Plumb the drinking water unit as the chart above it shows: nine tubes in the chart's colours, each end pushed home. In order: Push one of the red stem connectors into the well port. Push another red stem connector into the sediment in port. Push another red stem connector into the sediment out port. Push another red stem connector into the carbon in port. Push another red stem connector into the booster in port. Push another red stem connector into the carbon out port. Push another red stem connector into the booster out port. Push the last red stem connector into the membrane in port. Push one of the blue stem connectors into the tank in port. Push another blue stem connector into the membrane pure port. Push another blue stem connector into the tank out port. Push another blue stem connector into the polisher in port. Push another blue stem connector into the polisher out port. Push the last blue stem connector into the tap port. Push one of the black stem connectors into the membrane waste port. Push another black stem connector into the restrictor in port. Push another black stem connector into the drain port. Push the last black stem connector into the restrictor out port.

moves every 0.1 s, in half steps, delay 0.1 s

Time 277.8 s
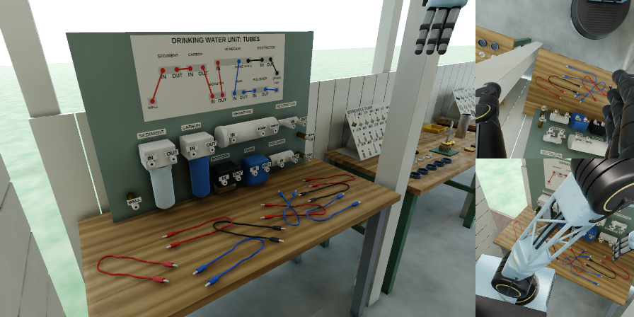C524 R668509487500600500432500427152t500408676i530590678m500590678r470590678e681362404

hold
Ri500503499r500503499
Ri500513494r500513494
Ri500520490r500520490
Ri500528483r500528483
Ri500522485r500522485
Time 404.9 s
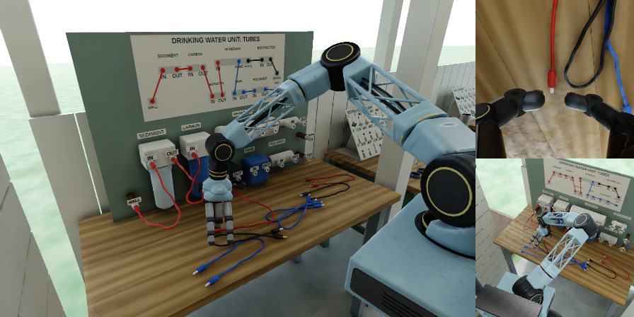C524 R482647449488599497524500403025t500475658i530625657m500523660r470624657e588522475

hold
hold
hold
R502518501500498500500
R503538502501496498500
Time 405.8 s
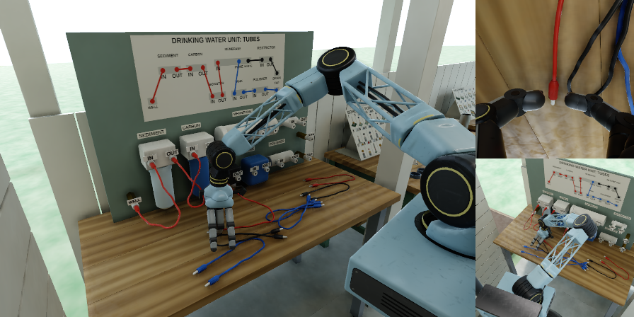C524 R482655450489599497526500404025t500475658i530625657m500523660r470625657e586526476

R499518497
hold
hold
hold
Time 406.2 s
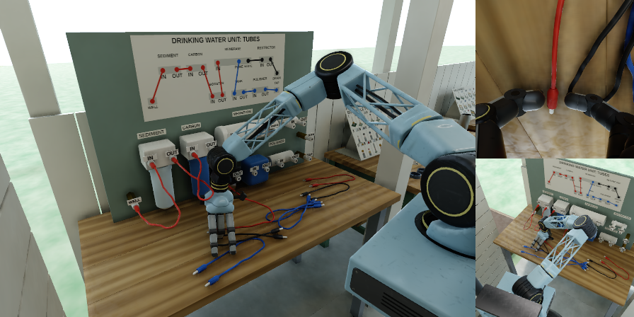C524 R482659450488599497527500404025t500475658i530625657m500523660r470625657e585528477

hold
hold
R497476501
R496452500
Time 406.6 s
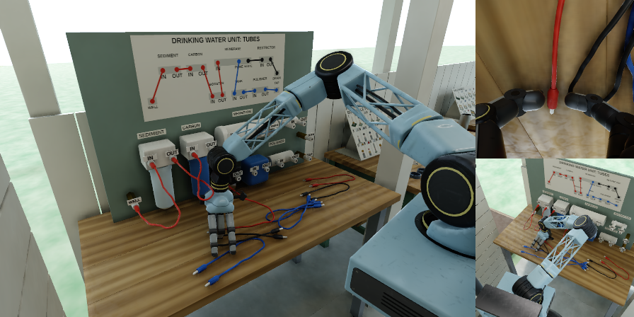C524 R482659450488599497527500404025t500475658i530625657m500523660r470625657e585528477

R490438497e510470492
R487446494e506480494
R488466497e500490496
Re499494497
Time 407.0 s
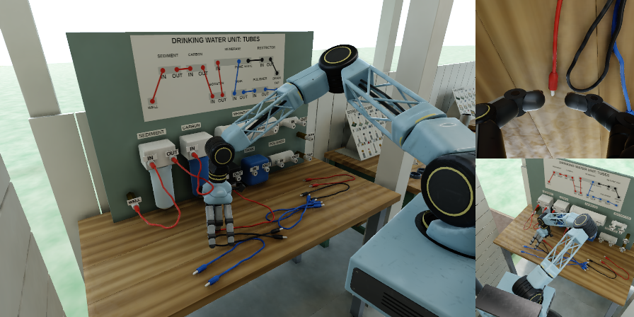C524 R480648449488599497527501404025t500475658i530625657m500524660r470625657e586522475

hold
hold
hold
R508518502498500499500
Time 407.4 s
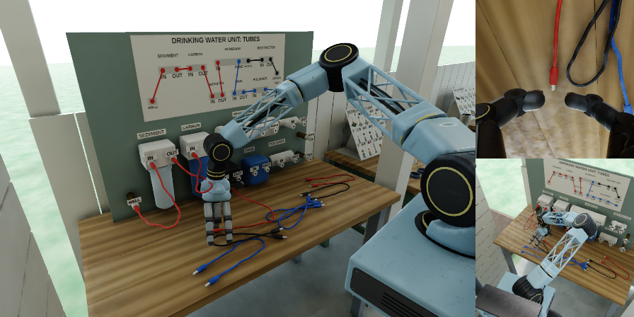C524 R480647449488599497527501404025t500475658i530625657m500524660r470624657e586522475

R514536504
R514546504
R508542502
R504536500
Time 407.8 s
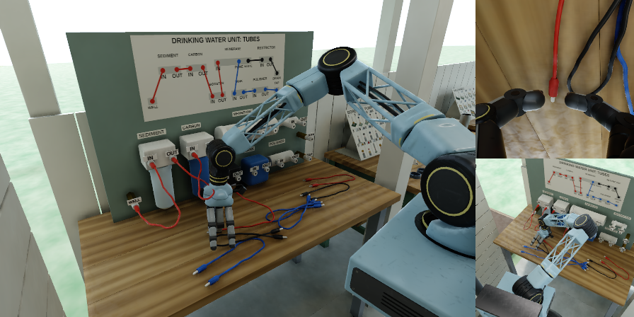C524 R482654450489599496527500404025t500475658i530625657m500524660r470624657e586525476

R502530501e494522506
R500518500
hold
R501500498
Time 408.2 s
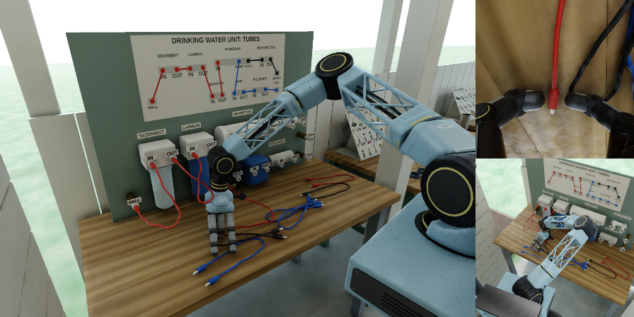C524 R482659450488599496527500404025t500475658i530625657m500524660r470624657e585529477

hold
hold
R497476501
R496452500
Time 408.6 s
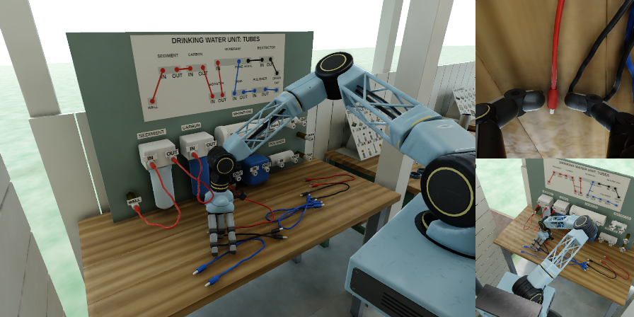C524 R482658450488599496527500404025t500475658i530625657m500523660r470624657e585528477

R489438498e508468491
R486446496e504478493
R488466497
hold
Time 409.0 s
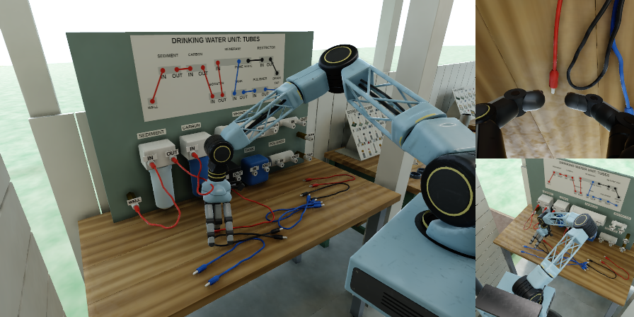C524 R480648449488599497527500404025t500475658i530625657m500523660r470625657e587523475

R498498499
hold
hold
hold
R509518501
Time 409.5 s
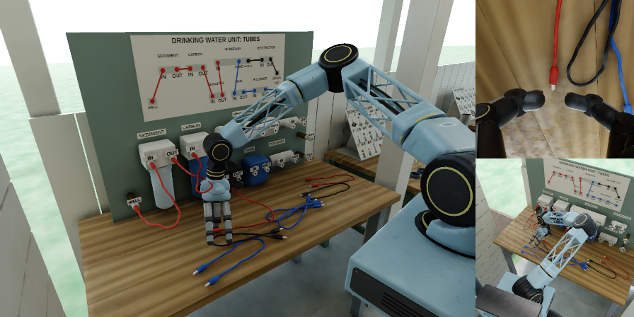C524 R480647449488599497527500404025t500475658i530625657m500523660r470624657e586523475

R515536502
R517546503
R510542503
R504536500e496522507
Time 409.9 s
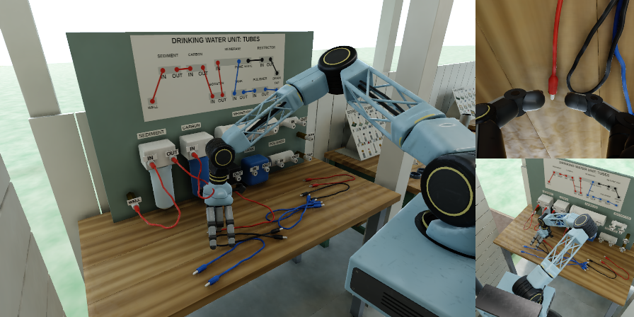C524 R482654450489599496527500404025t500475658i530625657m500523660r470624657e586526476

R500530500e494522506
R500518500
hold
hold
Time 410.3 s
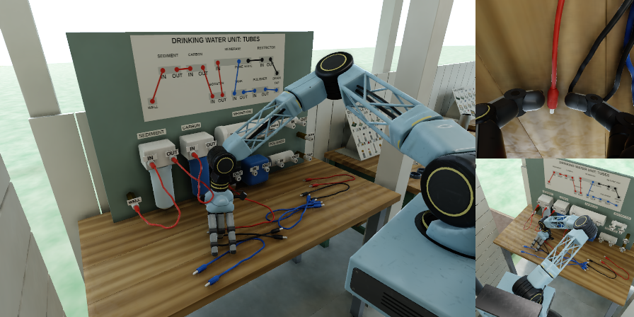C524 R483659450488599496527500404025t500475658i530625657m500523660r470624657e585529477

hold
R498476499
R496452500
R490438497
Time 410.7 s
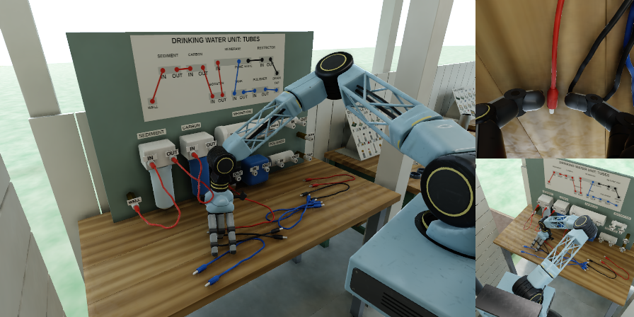C524 R482658450488599496527500404025t500475658i530625657m500523660r470624657e585528477

R486446496e502478492
R488466497
hold
R500498500
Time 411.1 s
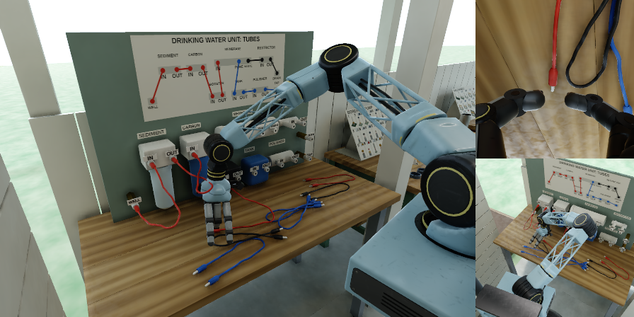C524 R480648449488599497527500404025t500475658i530625657m500523660r470624657e586523475

hold
hold
R508522502
R514542504
R516554505
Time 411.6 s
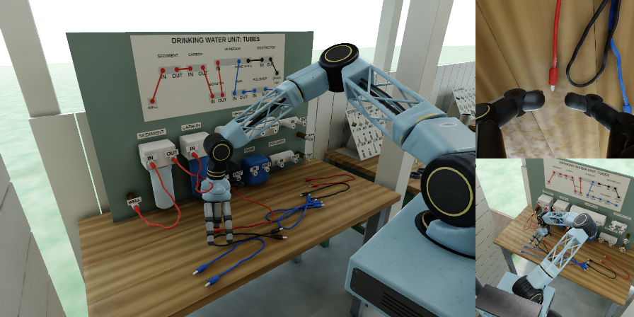C524 R481648449488599497527500404025t500475658i530625657m500523660r470625657e586523475

R510548503e497528510
R504542500e493528508
R502534501e492520505
R501520498e495508501
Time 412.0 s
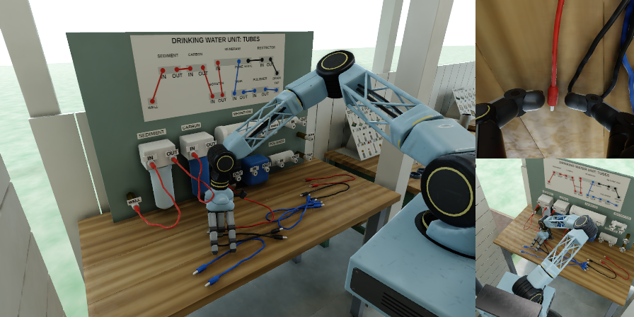C524 R483659450488599496527500404025t500475658i530625657m500524660r470624657e585529477

Re499504502
R501510503
Rm500501504
Rm500502504
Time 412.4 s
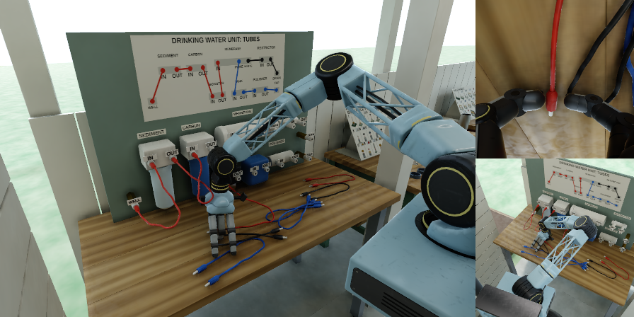C524 R483660449488599496527499404024t500475658i530625657m500522657r470625657e585529477

R501500503m500502505
R501484503
R497466501m500502505
R492452498m500501502e507474492
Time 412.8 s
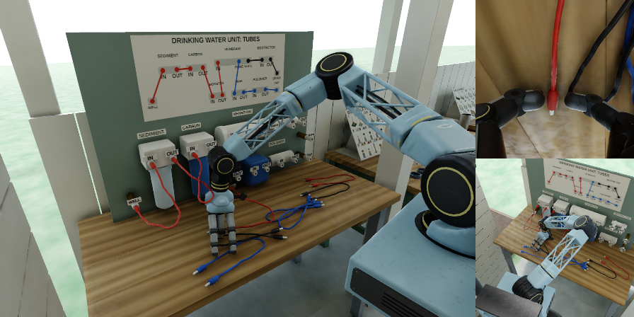C524 R483658450489599496527499404026t500475658i530625657m500524662r470624657e586527477

R486448496m500499499e504476493
R486454496m500499497e504478493
R489466495
R494482499
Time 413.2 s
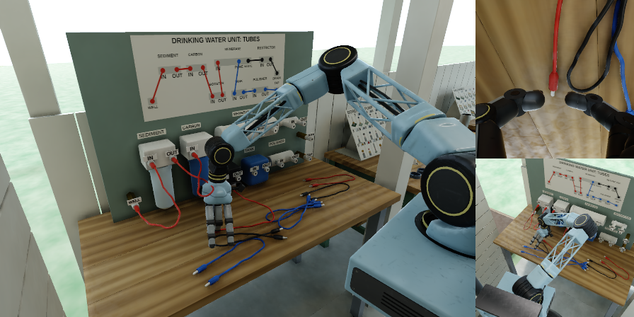C524 R480649449488599497527500404026t500475658i530625657m500524661r470625657e586523475

hold
R500500500
hold
hold
